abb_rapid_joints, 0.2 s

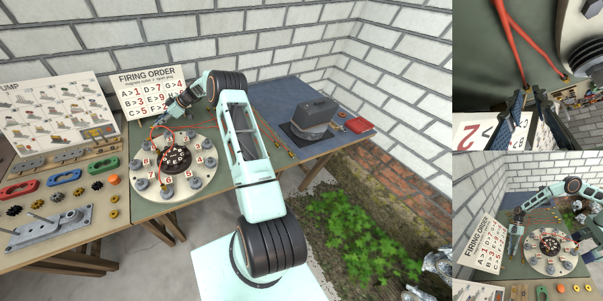R joints 10 63 14 61 48 54 75, 743 180 35, 24 75 -62, -95 31 1, 24. Torso joints 308. Base. Camera -8 105 591, 60 -25 -76, -38 -92 0
MoveAbsJ [9.7,63.0,14.4,60.8,48.1,54.0,75.1], vmax, fine, tool0;
g_MoveTo 23.9;
Set_torso [308.3];
Set_base [0.0,0.0,0.0];

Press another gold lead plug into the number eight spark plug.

MoveAbsJ [9.3,63.4,14.4,60.5,48.2,53.6,75.2], vmax, fine, tool0;
Set_base [0.0,-0.1,0.0];
